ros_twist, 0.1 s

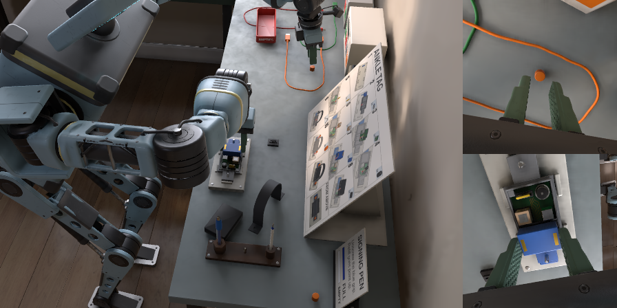R 431 -7 46, 1 0 -100, -100 -7 -1, 46. L 598 399 51, 14 4 -99, 27 -96 0, 25. Base. Camera 616 -924 1054, -13 66 -74, 98 20 0

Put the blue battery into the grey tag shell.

right_twist: {linear: {x: 0.000, y: 0.000, z: -0.022}, angular: {x: 0.00, y: 0.00, z: 0.00}}
right_gripper: {position: 0.031}
left_twist: {linear: {x: 0.000, y: 0.000, z: 0.000}, angular: {x: 0.00, y: 0.00, z: 0.00}}
left_gripper: {position: 0.025}
cmd_vel: {linear: {x: 0.000, y: 0.000}, angular: {z: 0.00}}
